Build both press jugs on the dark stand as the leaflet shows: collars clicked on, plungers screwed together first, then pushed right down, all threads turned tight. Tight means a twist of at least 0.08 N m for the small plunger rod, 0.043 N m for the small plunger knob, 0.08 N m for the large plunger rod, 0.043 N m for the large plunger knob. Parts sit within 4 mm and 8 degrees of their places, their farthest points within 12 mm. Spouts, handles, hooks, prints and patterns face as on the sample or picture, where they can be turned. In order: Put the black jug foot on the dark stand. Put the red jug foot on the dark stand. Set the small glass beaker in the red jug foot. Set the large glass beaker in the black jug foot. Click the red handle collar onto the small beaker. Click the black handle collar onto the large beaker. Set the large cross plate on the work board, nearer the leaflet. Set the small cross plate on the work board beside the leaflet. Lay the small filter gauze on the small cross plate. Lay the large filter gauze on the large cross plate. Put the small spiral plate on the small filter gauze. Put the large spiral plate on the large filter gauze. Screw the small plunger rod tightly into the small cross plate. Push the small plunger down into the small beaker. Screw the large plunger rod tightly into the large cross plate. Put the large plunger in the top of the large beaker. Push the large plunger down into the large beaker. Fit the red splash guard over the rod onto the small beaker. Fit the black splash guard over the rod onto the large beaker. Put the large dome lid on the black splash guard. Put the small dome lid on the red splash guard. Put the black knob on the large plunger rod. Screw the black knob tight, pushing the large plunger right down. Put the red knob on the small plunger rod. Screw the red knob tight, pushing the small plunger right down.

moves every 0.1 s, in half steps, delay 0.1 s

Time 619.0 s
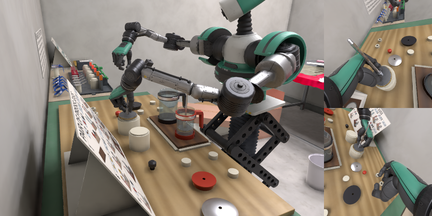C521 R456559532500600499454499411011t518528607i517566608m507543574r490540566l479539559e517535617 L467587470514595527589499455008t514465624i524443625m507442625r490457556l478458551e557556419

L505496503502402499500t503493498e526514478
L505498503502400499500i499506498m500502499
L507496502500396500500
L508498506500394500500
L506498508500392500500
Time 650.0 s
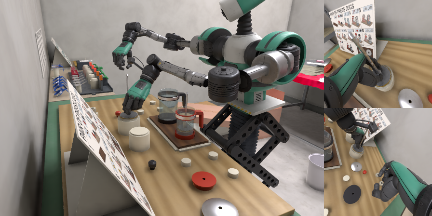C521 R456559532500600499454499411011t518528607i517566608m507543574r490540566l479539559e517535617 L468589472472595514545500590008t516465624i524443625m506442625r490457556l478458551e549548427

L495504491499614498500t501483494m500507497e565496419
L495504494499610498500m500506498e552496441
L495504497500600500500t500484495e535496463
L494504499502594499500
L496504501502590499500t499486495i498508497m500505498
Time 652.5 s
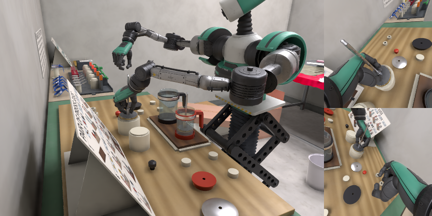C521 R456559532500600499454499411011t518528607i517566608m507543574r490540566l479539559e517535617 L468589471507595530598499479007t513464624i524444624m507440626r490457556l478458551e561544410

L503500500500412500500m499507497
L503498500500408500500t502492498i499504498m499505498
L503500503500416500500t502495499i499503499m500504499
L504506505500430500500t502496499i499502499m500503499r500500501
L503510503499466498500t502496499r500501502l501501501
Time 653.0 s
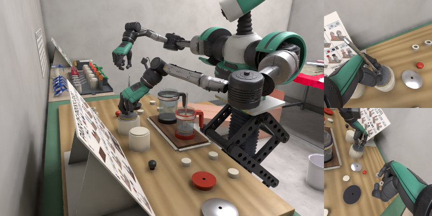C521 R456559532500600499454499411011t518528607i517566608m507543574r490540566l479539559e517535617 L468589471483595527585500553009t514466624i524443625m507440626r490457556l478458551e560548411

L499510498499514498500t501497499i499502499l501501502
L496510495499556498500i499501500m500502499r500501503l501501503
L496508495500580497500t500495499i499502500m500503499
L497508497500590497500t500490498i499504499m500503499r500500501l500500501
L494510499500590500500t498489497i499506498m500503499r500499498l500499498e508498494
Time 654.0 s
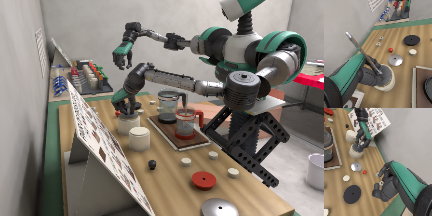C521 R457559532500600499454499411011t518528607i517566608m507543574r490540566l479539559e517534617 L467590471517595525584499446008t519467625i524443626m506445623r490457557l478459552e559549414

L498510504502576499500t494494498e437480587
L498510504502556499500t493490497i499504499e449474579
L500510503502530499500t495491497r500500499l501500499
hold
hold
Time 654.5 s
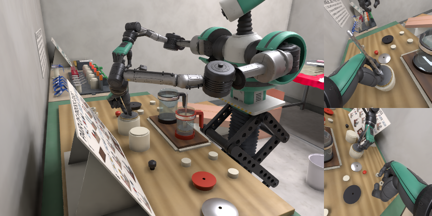C521 R456559532500600499454499411011t518528607i517566608m507543574r490540566l479539559e517535617 L467590471527595515549500413008t518468625i524442626m506446623r490458559l479460553e546545432

L503504500t495492498i499504498
L504498502
hold
L501498502t498494498m500497502
Lt500494498i500503499r499500501l500500501
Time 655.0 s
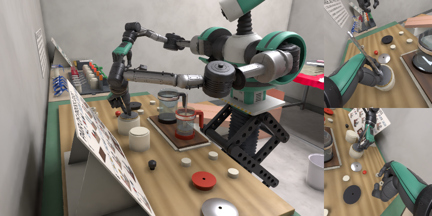C521 R456559532500600499454499411011t518528607i517566608m507543574r490540566l479539559e517535617 L467590471527595515549500413009t514467625i524442625m506444624r490458558l479460553e546545432

hold
L501500502t501493498
Lt502492498i499504499m500499501
Lt502491497r500500499l500499499
Lt502490497i499505498
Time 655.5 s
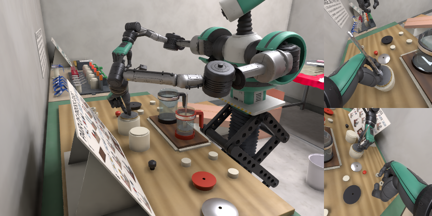C521 R456559532500600499454499411011t518528607i517566608m507543574r490540566l479539559e517535617 L467590471527595515549500413009t514466624i524442625m506444624r490458559l478460554e546545432

Lt502492497r500499498
Lt502492498
Lt502490497i499506498m500500501l501500499
Lt502486496i498507498m500501500r500500499
Lt503486496l500500499
Lt501493498i499504499
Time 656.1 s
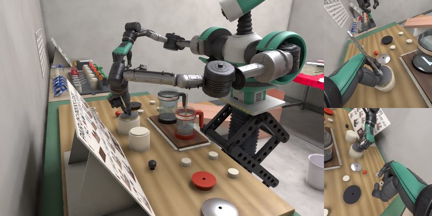C521 R456559532500600499454499411011t518528607i517566608m507543574r490540566l479539559e517535617 L467590471527595515549500413008t514466624i524442625m506444624r490457557l479459552e546545432

Lt500501500i501500500m500501500r500500501l500500501
Lt500502500i500499500m500499500r500500501
Lt500502500i500498500m500498500
Lt500502499i500498499m500497500
Lt500502500i500497500m500496501
Lt501504500i500494500m500491501r500500502l501501502
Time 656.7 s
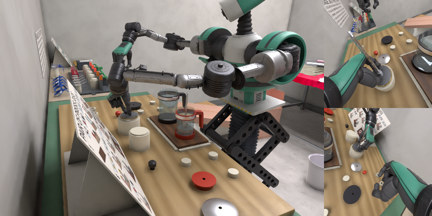C521 R456559532500600499454499411011t518528607i517566608m507543574r490540566l479539559e517535617 L467590471527595515549500413012t513469624i524440625m506442624r490458558l478459553e546545433

Lm500490501l501502503
Lm500490501r500503504l500501502
Lt501501500m500493501r500502504l500500502
Lr500500503l500500502
Li499499500m500497502r500499503
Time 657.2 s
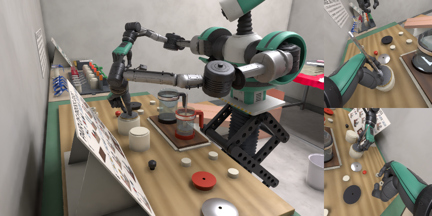C521 R456559532500600499454499411011t518528607i517566608m507543574r490540566l479539559e517535617 L467590471527595515549500413024t514472624i524435625m506432624r490460562l478460555e546545433

Lr500500502l500500502
Lm500499502r500500502
Ll501500502
L503500500m501499501r500500501
L504496499m501500501r500501501
L504494499l500501501
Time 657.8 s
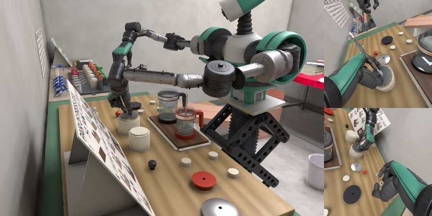C521 R456559532500600499454499411011t518528607i517566608m507543574r490540566l479539559e517535617 L467589471527595515549500413025t515473624i523434625m506431626r490459566l479460559e546545432

L503494500m500502500
Lm499502499
hold
hold
Lt500496500i500505500m500506500
hold
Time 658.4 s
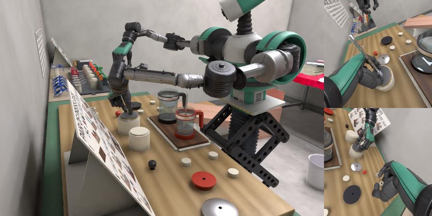C521 R456559532500600499454499411011t518528607i517566608m507543574r490540566l479539559e517535617 L468589471527595515549500413024t515473624i523434625m506433626r490460566l478461560e546545431

Lt500496500i500505500m500506500
Lt500496500i500505500m500505499
hold
Lt500496500m500501500
Lt501490497i499505498m500506498r500500498l501499499
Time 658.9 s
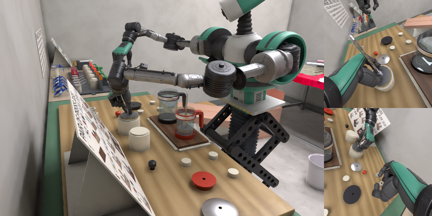C521 R456559532500600499454499411011t518528607i517566608m507543574r490540566l479539559e517535617 L468589471527595515549500413012t515467624i523441626m506440625r490460566l478461560e546545431

Lt502482493i499508496m499510495r500500497l501500497
Lr500500497
Lt501485495i499508498m500509496r500500497l501500497
Lt501485495r500500497
Lt501483494i498508498m500510496r500500497l501499497
Lt501484494i498507497m499509496r500500497
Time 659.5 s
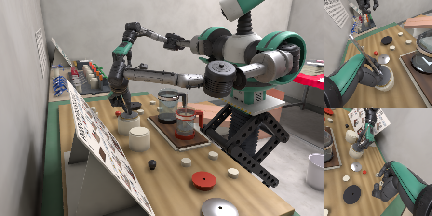C521 R456559532500600499454499411011t518528607i517566608m507543574r490540566l479539559e517535617 L468589471527595515549500413008t515465624i524443625m507442625r490460562l479461556e546545431

Lt501487496i499505498m499508497r500500497l500500498
L500496500500482500500t501489497m499507498r500499497l500500498
L498492501500454500500t501490497i499504498
L500492497499430498500i499504499m500506497l500499498
L503494497500414500500r499499499e562498415
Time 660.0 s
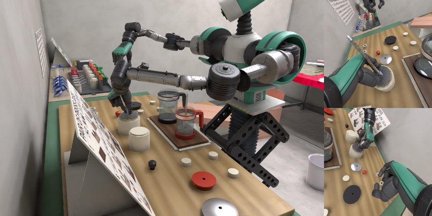C521 R456559532500600499454499411011t518528607i517566608m507543574r490540566l479539559e517535617 L467588471525595519562499421008t515466624i524443625m506442626r490460558l479460553e550547425

L504496499501408502500t501488497m500506497l500499499
L506494501501412502500
L504494502503416500500t500490497r500499499l500499499
L504498502502414499500t500492497i499504498m500505497e511488485
L506498501500410500500t500494498i499503499m500504498r500498499l500499500
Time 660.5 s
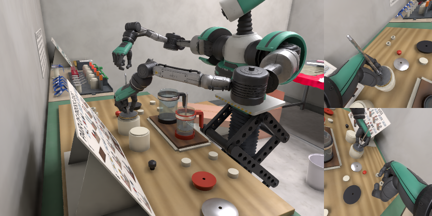C521 R456559532500600499454499411011t518528607i517566608m507543574r490540566l479539559e517534617 L467588471504595531599500488008t515465624i524443625m506442626r490459557l478459551e563543409

L506496501500404500500t500495498i500502499r500499500
L505496503500396500500t500491498i500503499m500505498l500500501
L505500506500390500500t501488496i499505498m500507497e442500564
L504500507499388498500t501487496i499506498e433500585
L502500506499396498500t501488496i499505498l501500500e438504594
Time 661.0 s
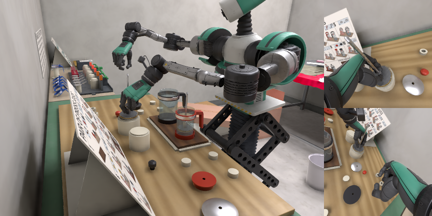C521 R456559532500600499454499411011t518528607i517566608m507543574r490540566l479539559e517535616 L468588471478595523571499570008t515466624i524443625m506442625r490457556l478458551e556543415

L502506506499414498500
L504510505499452498500t501489497
L503510500499508498500
L502506493499558498500
L501506492500590497500
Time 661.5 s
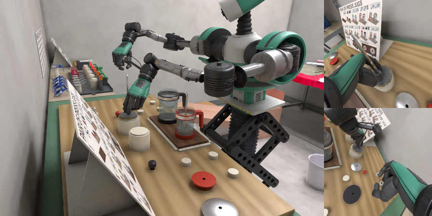C521 R456559533500600499454499411011t518528607i517566608m507543574r490540566l479539559e517535617 L467589472469595508526500597008t516466624i524443625m506442625r490457556l478458551e547545430

L498504491500606497500
L495504494499612498500t497489496i499504499m500505498
L495504497500608500500e552496444
L494506499502600499500
L494508499502594499500t497488496
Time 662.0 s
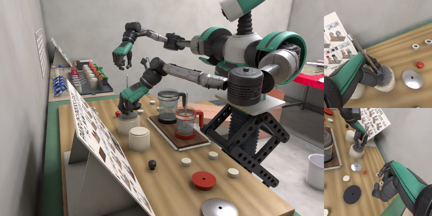C521 R456559532500600499454499411011t518528607i517566608m507543574r490540566l479539559e517535617 L468589471489595528592499539008t517466624i524443625m506443625r490457556l478458551e561545411

L496508501501590502500t497487496
L497508500501586502500m499506498
L496510501500588500500t497486496
L497510503500594500500t497487496
L497510503502594499500
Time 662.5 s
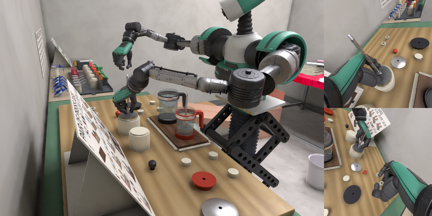C521 R456559532500600499454499411011t518528607i517566608m507543574r490540566l479539559e517534617 L467589471513595528592499460008t518466624i524443625m506443625r490457556l478458551e559547413

L497510503502584499500t494488496i499505498
L497510503502572499500t493489496m501504498
L500510503502544499500t492490496i499504499m501504499
L503508503500518500500
Lt491488496i499505499
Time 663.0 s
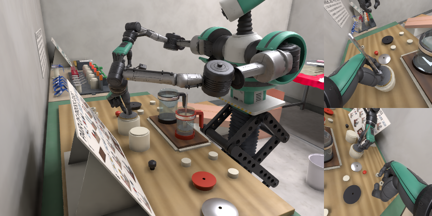C521 R456559533500600499454499411011t518528607i517566608m507543574r490540566l479539559e517534617 L467589471528595514548499412007t520466624i524443625m506443624r490457556l478458551e545545434

Lt491487495m500505498
L502508499t492488496
L502504499t492489496i499504498
L502498499t492490496m500505498
L502496499t493490497i499503499
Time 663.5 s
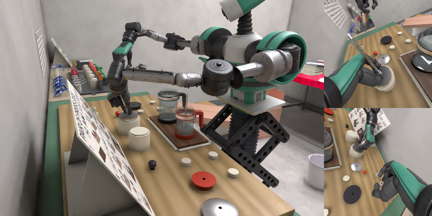C521 R456559532500600499454499411011t518528607i517566608m507543574r490540566l479539559e517534617 L467589471527595513547499412007t518465624i524443625m506442625r490457556l478458551e545545435

Lt494489496m499507497
Lt498487496i499504499m499510496
hold
Lt501489497i500502499m500510496
Lt501490497m500509496
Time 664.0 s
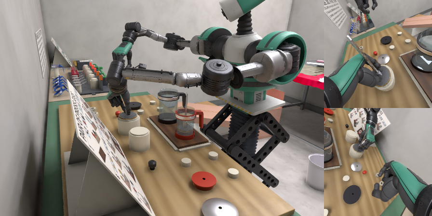C521 R456559532500600499454499411011t518528607i517566608m507543574r490540566l479539559e517534617 L467589471528595513546499411007t512465623i523445625m506440626r490457556l478458551e545545434

L501494502t501491497i500501499m500508496
L501480502m499508497
L501462502m499509496
L505448503500498500500t502489497i499502499m499511495
L515434506501492502500i499503499m499512495e514480460
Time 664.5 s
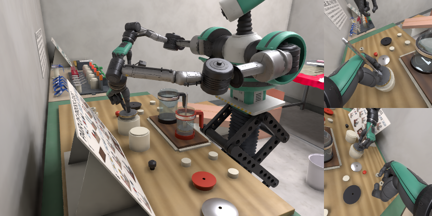C521 R456559532500600499454499411011t518528607i517566608m507543574r490540566l479539559e517534617 L467585471528595513546499411008t512465623i524444625m506439626r490457556l478458551e545543434

L529416513501486502500t502488496i499504499e528476437
L540406516500480500500t502487496e536474434
L547404518500478500500i499503499m500511495e537472441
L557416525498478501500t502489496m500510495
L575446537498478501500t501490497i500502499m500509496
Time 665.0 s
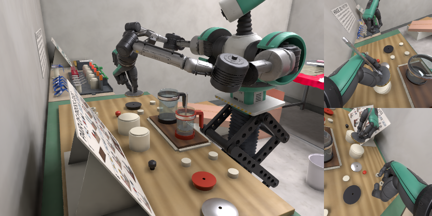C521 R456559532500600499454499411011t518528607i517566608m507543574r490540566l479539559e517535617 L475564475525595517558499418007t514465624i523444625m506441626r490457556l478458551e552537420

L591476544501478502500
L598494546501478502500t501490497m500510495e559500443
L595510545500478500500e552498454
L587526542500480497500e546502464
L571536535500484497500
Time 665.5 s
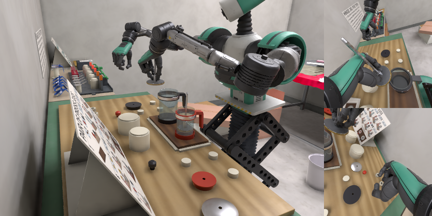C521 R456559532500600499454499411011t518528607i517566608m507543574r490540566l479539559e517535617 L497558486519596521574500432008t514465624i524444625m507441626r490457556l478458551e566535405

L549528524502488499500
L530520514
L512508505500498500500
hold
hold
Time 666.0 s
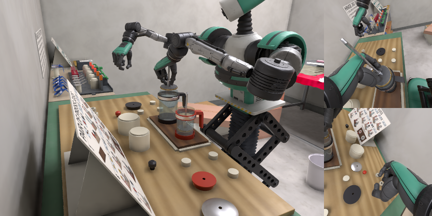C521 R456559532500600499454499411011t518528607i517566608m507543574r490540566l479539559e517534617 L509564491518596523580500440008t515465624i524444625m507441626r490457556l478458551e572537401

L498510501
L498522501t502489497
L498526501
L500520500
hold
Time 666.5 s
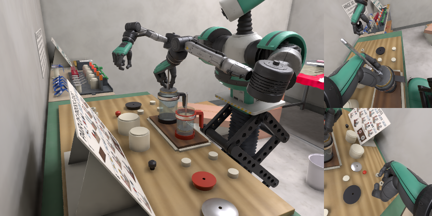C521 R456559532500600499454499411011t518528607i517566608m507543574r490540566l479539559e517534617 L509568492518596523580500439008t516465624i524444625m507441626r490457556l478458551e572539401

L500502500
hold
Lt500490497i499501500m499509496
hold
L500506500
L500512500
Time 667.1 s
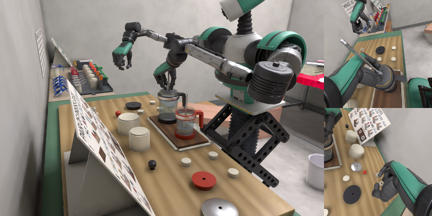C521 R456559532500600499454499411011t518528607i517566608m507543574r490540566l479539559e517534617 L509569492518596523580500439008t516465624i524443625m507441625r490457556l478458551e572539401

L502516499t500491497
L502516499m499508496
hold
hold
Lt500490497i499504499m500509496
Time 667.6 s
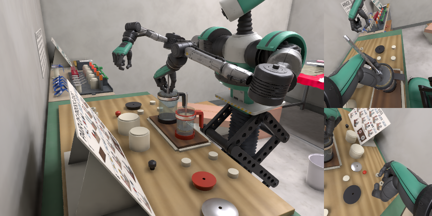C521 R456559532500600499454499411011t518528607i517566608m507543574r490540566l479539559e517534617 L509572492518596523580500439008t516465624i524443625m506441625r490457556l478458551e573541401

Lt500489496m500510495
Lt500491498i499503499m500507497
Lt500497499i500501499m500503499
Lt500501500i500499500m499500500
Lt500501500i500498500m499499500
Lt500502500i500498500m500498500
Lt500502500i500497500m500497500
Lt500506500i500493500m500493500r500501501l500501501
Lt499508500i500491500m500492499r500502504l500500503
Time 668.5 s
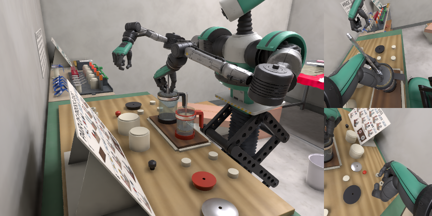C521 R456559532500600499454499411011t518528607i517566608m507543574r490540566l479539559e517534617 L509572492518596523580500439014t516468624i524439625m506438626r490457556l478458551e573541401

L500500500r500501503l500502505
Lr500501507l500501503
Lm500499500l501503504
Ll501501503
Lr500500502
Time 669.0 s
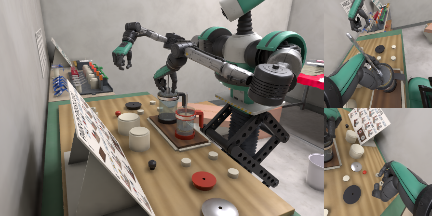C521 R456559532500600499454499411011t518528607i517566608m507543574r490540566l479539559e517534617 L509573492518596523580500439029t515475624i524431625m506431625r490460563l478460556e573541401

Ll500500502
Lr500500501
Ll500500501
hold
R502498499t500498500i500501500 L500498500
R508494494498500494500 L498484494
R517490486494500487500i500501500 L490470485
R529482476489500478500 L477468467
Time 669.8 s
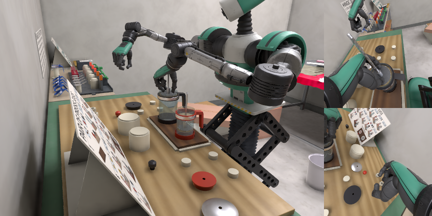C521 R457559532501600499454499411013t517527607i517567608m507543574r490540566l479539559e517534616 L508571491518596523580500439030t515475624i524431625m506431625r490460566l478461560e573541401

R540474467484502472500 L466474453e503486495
R551468458479502463500 L461480444
R560466450477502457500 L465482436500498500500
R563462445476500452500 L483484420496494501500
R566462445475500451500e491502489 L505490407493490504500
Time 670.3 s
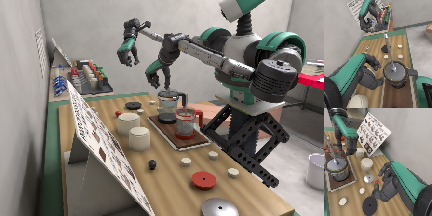C521 R469552522529594483453499412014t517527607i517567608m507543574r490540566l479539559e514535614 L500565479518596523580500440030t515475624i524431625m506431625r490460566l478461560e574538400

R569462445473502449500e495502494 L519494395491488508500
R569462445475502451500 L524496394491488508500
R566466445473502452500 L524496394491488505500
R563468447474502454500 L521494394490486503500
R558474454478502458500 L522496393488486505500e568488485
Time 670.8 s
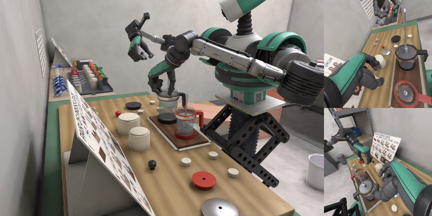C521 R489541506566566464452500412014t517527607i517567608m507543574r490540566l479539559e512537611 L503563451510598518586500449030t515475624i524431625m506431625r490460566l478461560e591537392

R549476462482502466500 L524496394490488506500e568488488
R537480472485502476500 L525494396490488506500e559490492
R523490481490500482500 L524496394490486503500e553496495
R511494491495500491500 L521494394490486503500e550494497
L521496397490488503500
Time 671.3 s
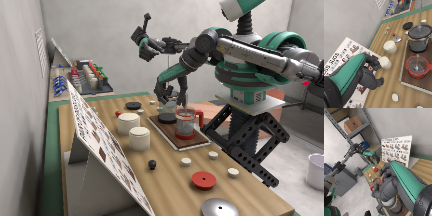C521 R501534496581539455451500413014t517527607i517567608m507543574r490540566l479539559e512540611 L509562422504599509592500460030t515475624i524431625m506431625r490460566l478461560e608535389

L522494401490488503500
L521496410491488502500
L515496430493492501500
L510498453494494499500
L504500476
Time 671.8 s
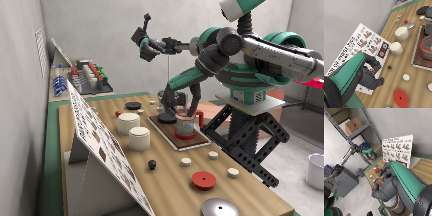C521 R501534496581538455451500413014t517527607i517567608m507543574r490540566l479539559e512540611 L514561398501600502595500469030t515475624i524431625m506431625r490460566l478461560e617534389

hold
L500500500
hold
R502500499
R510504494
R519508489
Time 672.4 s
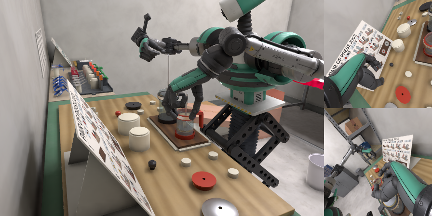C521 R501534496581538455451500413014t517527607i517567608m507543574r490540566l479539559e512540611 L515561394501600501596499471030t515475624i524431625m506431625r490460566l478461560e617534389

R527512485
R530514483
R527512485
R519508489
R512504495
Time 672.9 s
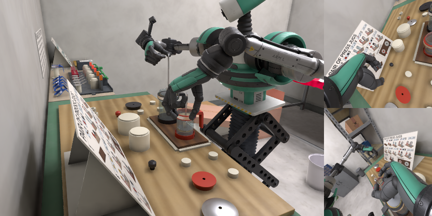C521 R508538492581538455451500413014t517527607i517567608m507543574r490540566l479539559e512541611 L515561394501600500596499471030t515475624i524431625m506431625r490460566l478461560e617534389

hold
R500500500
hold
Rt500503500i500497500
Rt500505500i500495500
hold
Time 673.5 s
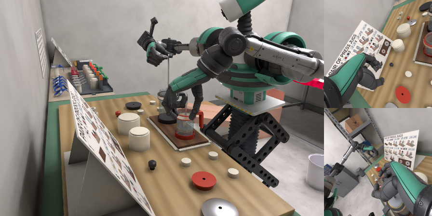C521 R509538491581538455451500413010t518529607i517565608m507543574r490540566l479539559e512542611 L515561394501600501596499471030t515475624i524431625m506431625r490460566l478461560e617534389

Ri501495500
Rt500502500i501495500
Ri501495500
Rt500502500i500495500
Rt500503500i500495500
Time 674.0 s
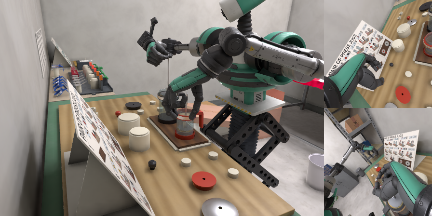C521 R509538491581538455451500413003t517533607i519558608m507543574r490540566l479539559e512542611 L515561394501600501596499471030t515475624i524431625m506431625r490460566l478461560e617534389

Rt500504500i500495500
Ri501495500
Rt500501500i500499500
Rt501502498i501497498m499500499
Rt501506496i501494496m500500497r500500497l500500498
Rt501508494i502492494l501500497
Rt501508495m500500497
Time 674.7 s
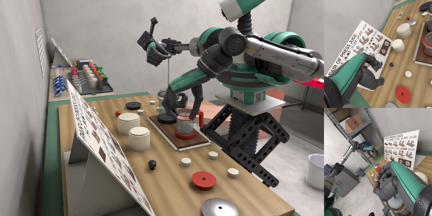C521 R509538491581538455451500413000t518536606i519553608m506543573r490540565l479539559e512542611 L515561394501600501596499471030t515475624i524431625m506431625r490460566l478461560e617534389

Rt501509496i501491495m500500497r500500497l501501497
Rm500500497
Rm500500497r500500497l500500498
R500498500498500501500m500500497r500500497l500500498
hold
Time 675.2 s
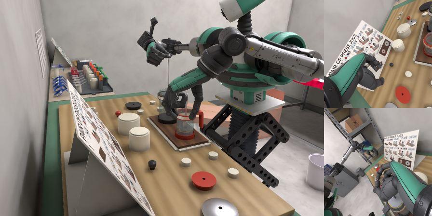C521 R509538491581538455451500413000t518537606i522552608m507543568r491540561l479540555e512542611 L515561394501600501596499471030t515475624i524431625m506431625r490460566l478461560e617534389

Rm500500497r499501497l500501498
R501498502
hold
R500504500t501509495m500501498r500501499l500501499
R502514499
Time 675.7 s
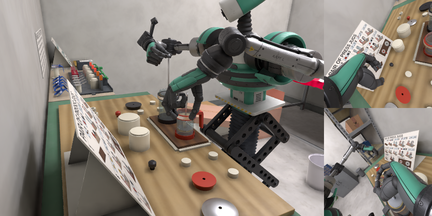C521 R509538492581538455451500413000t518536606i522552608m506544564r490541557l479541552e512542611 L515561394501600501596499471030t515475624i524431625m506431625r490460566l478461560e617534389

R502522496
R502528496m500501499r500502499
R502532496
R503534497
R502534499
